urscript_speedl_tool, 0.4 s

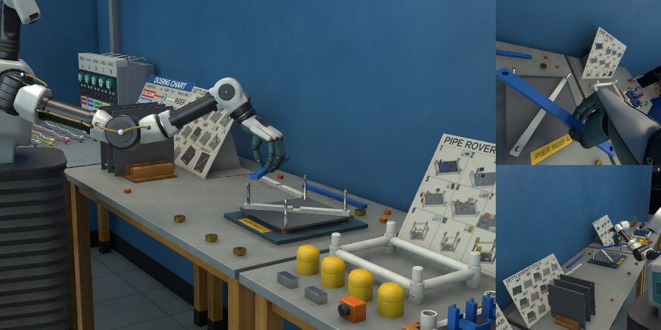R 54 443 1932, 0 100 0, 96 0 -27, 15, tips 15 29 124, 21 59 126, 4 59 125, -13 59 121, -27 55 109. Base. Camera 615, 0 22 98, 100 0 0

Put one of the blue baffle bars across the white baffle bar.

speedl(in_tool([-0.005, 0.011, 0.008, 0.01, 0.01, 0.00]), a=5)
rq_move(253)
set_thumb([-0.004, 0.000, 0.002])
set_index([0.000, 0.000, 0.000])
set_middle([0.000, 0.000, 0.000])
set_ring([0.002, -0.003, 0.001])
set_little([0.000, 0.000, 0.000])
set_base([0.071, -0.168, 0.205])
